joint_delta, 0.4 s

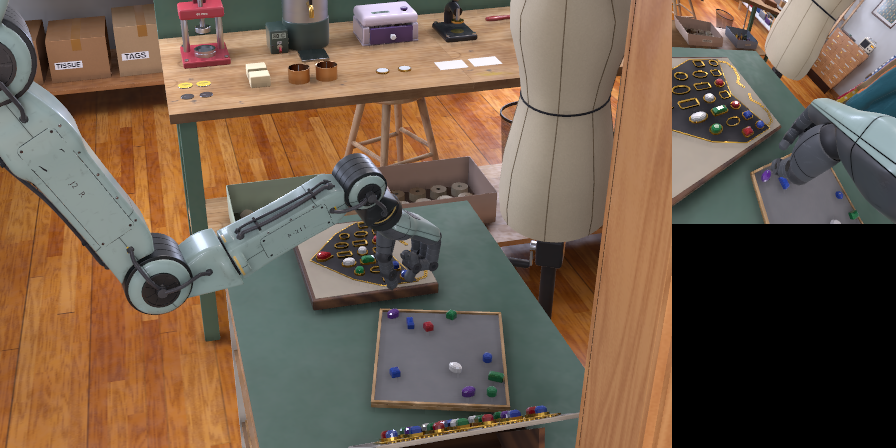R joints 2 19 92 10 -78 -12, 681 39 79, -6 4 -100, 98 21 -5, 8, tips 20 37 148, 21 75 150, 8 53 89, -13 48 80. Torso joints 766. Camera 53 -1232 993, 32 81 -49, 92 -39 -3

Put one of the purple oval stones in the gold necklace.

R521469539295507856501t500499500i499500500m501500500r500500500
